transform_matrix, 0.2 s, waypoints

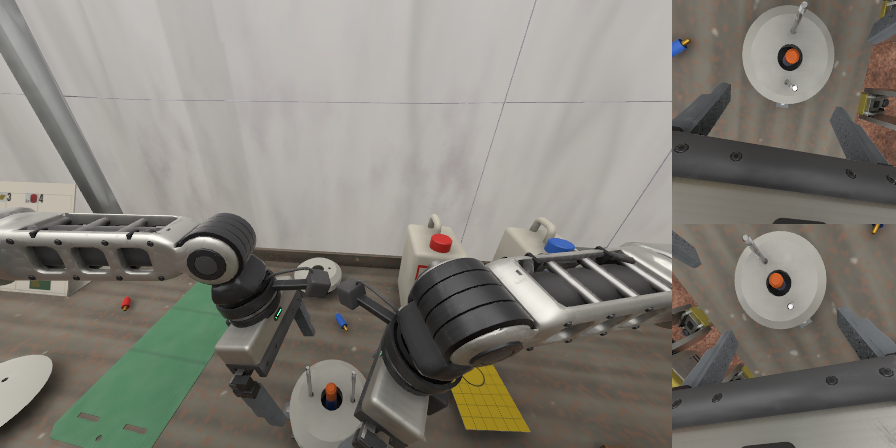R 281 -26 124, 13 28 -95, 91 -40 1, 110. L 312 78 124, -4 -30 -95, -99 16 -1, 110. Base. Camera 131 5 460, 88 6 -48, 6 -100 0
right matrix: 0.383 0.915 0.128 0.281 0.871 -0.404 0.278 -0.026 0.306 0.005 -0.952 0.124; gripper: 0.110
left matrix: -0.153 -0.987 -0.042 0.312 -0.940 0.158 -0.301 0.078 0.304 -0.006 -0.953 0.124; gripper: 0.110
base: 0.000 0.000 0.000

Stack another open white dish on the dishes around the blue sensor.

right matrix: 0.381 0.916 0.124 0.300 0.873 -0.400 0.277 -0.025 0.304 0.003 -0.953 0.164
left matrix: -0.153 -0.987 -0.045 0.332 -0.940 0.160 -0.302 0.079 0.306 -0.004 -0.952 0.164
